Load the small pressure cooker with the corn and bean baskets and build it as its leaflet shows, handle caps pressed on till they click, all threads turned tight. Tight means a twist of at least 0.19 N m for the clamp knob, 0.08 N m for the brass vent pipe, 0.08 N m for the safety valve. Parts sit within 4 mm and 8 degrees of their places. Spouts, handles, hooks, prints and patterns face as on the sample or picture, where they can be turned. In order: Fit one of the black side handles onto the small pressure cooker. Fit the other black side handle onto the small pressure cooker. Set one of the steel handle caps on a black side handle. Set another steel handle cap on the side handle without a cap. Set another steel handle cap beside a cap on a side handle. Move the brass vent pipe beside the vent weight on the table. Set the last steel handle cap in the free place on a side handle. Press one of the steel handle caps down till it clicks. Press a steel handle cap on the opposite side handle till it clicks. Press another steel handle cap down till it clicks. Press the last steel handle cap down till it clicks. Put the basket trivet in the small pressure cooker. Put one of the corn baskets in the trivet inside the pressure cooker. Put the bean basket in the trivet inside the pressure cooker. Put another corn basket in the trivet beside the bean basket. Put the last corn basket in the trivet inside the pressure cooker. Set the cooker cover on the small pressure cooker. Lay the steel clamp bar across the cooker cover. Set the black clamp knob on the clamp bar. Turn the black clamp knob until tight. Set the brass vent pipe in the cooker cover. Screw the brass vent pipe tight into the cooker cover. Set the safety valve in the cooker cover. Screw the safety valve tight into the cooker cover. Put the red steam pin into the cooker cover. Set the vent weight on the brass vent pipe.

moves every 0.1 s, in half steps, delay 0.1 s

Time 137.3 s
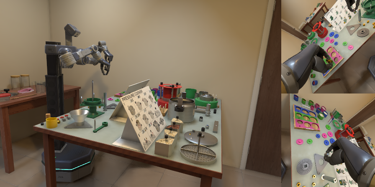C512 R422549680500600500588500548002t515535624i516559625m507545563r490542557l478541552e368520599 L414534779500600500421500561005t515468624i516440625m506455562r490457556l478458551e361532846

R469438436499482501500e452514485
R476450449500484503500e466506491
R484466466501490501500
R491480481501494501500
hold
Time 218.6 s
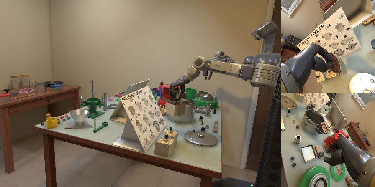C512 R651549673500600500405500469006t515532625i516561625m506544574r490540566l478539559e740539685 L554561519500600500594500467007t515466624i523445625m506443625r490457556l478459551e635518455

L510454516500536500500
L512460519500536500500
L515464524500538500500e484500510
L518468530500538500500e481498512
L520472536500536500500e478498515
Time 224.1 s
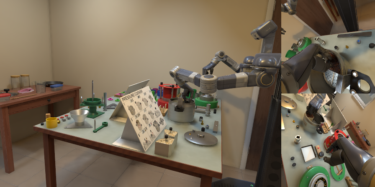C512 R651550673500600500405500469006t515532625i516561625m506544574r490540566l478539559e740539685 L589585591498600500406498466007t515466624i524445625m507443625r490457556l478459551e598539518

L500532503494500497500e502510520
L500530503494500497500
L498520504496500498500
L498512504
L500506497503500503500
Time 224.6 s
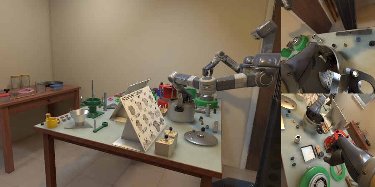C512 R651550673500600500405500469006t515532625i516561625m506544574r490540566l478539559e740539685 L588593592500600496406498466007t515466624i524445625m507443625r490457556l478459551e599542522

L504504493507500504500
L504502490508500503500
L504502490507500502500
L504500493504500502500
L503498497
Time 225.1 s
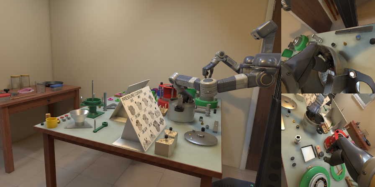C512 R651549673500600500405500469006t515532625i516561625m506544574r490540566l478539559e740539685 L589595591497600501406498466007t515466624i524445625m507443625r490457556l478459551e599545519

hold
hold
L501498499t500490497i499503499m499507496
Lt500497499i500501500m500503499
L502498496t500501500i500499500m500499500
Lt500502500i500498500m500498500
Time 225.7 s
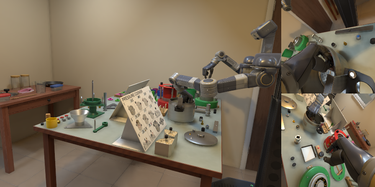C512 R651550673500600500405500469006t515532625i516561625m506544574r490540566l478539559e740539685 L589595591497600501406498466008t515466624i524444625m506443625r490457556l478459551e599545518

Lt500503500i500496500m500497500
Lt500504500i500496500m500496500
Lt500504500i500494500m500494500r500502504l500500503
L501500499t500502500i500495500l500501503
Lr500502507l501502506
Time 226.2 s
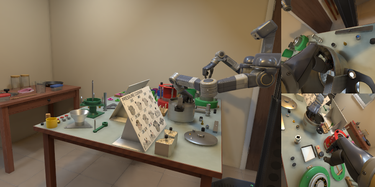C512 R651550673500600500405500469006t515532625i516561625m506544574r490540566l478539559e740539685 L589595591497600501406498466020t515472624i524438625m506437625r490458558l478459552e599545518

Lt500499500r500500504
Lr500500504l500500503
Lr500500502l500500502
Lr500500502l500500502
Lr500500502
hold
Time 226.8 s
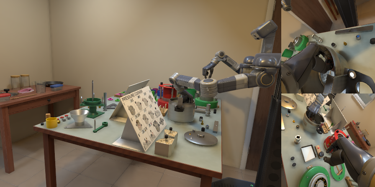C512 R651550673500600500405500469006t515532625i516561625m506544574r490540566l478539559e740539685 L589595591497600501406498466021t515471624i524436625m506435625r490459564l478461559e599545518

L500496497t500504500i500495500m500496500r500501501
L500486497t500505500r500501501
L503470497500498500500
L503444497501492501500t500502500e495472489
L500420494503484500500e493464481
L496410484504474502500e497466465
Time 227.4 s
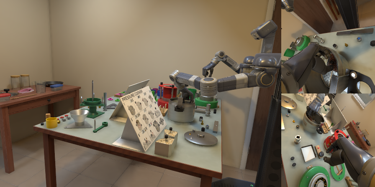C512 R651550673500600500405500469006t515532625i516561625m506544574r490540566l478539559e740539685 L589588591497600501407497463030t515476624i524431625m506431625r490460566l478461559e598542517

L492412474504470502500e501470452
L481430451504468502500e507478435
L472454430504466502500e515488420
L462482414504468502500e522502416
L460502406506472503500e527514419
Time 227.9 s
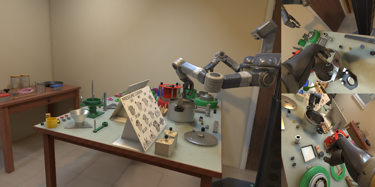C512 R651550673500600500405500469006t515532625i516561625m506544574r490540566l478539559e740539685 L584568581494600504421498438030t515476624i524431625m506431625r490460566l478461559e600534501

L458510404504472502500e534518420
L458512404503472503500e534516431
L460514403503472503500e537516437
L460514403503474503500e538510441
L458514404501474504500e537506448
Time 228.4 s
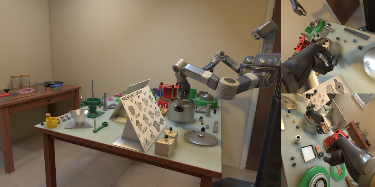C512 R651549673500600500405500469006t515532625i516561625m506544574r490540566l478539559e740539685 L572570555491599506441499419030t515476624i524431625m506431625r490460566l478461559e609539480

L458514404501472504500e534508457
L458512404501472504500e533508463
L458512404501472504500e530506468
L458514404501472504500e527508474
L460512406501472504500e523504478
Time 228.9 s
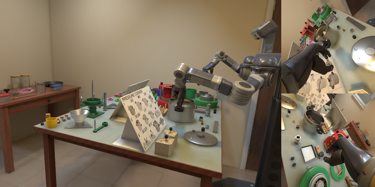C512 R651549673500600500405500469006t515532625i516561625m506544574r490540566l478539559e740539685 L559575525485599504468499405030t515476624i524431625m506431625r490460566l478461559e621542466

L460512409501474504500e519498482
L462512411501476504500
L468514423500476503500
L473520437500478503500
L481538454500478506500
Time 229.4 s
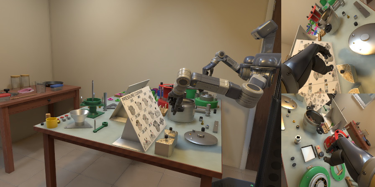C512 R651549673500600500405500469006t515532625i516561625m506544574r490540566l478539559e740539685 L549578503482598502489500401030t515476624i524431625m506431625r490460566l478461559e625542463

L488552470500478506500e519524491
L495546486500486503500
L502532496
L503516500
L501504501
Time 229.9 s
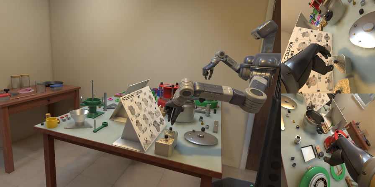C512 R651549673500600500405500469006t515532625i516561625m506544574r490540566l478539559e740539685 L546589496479598500504501400030t515476624i524431625m506431625r490460566l478461559e629548461

hold
hold
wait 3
L503498503
hold
L503498500500498500500
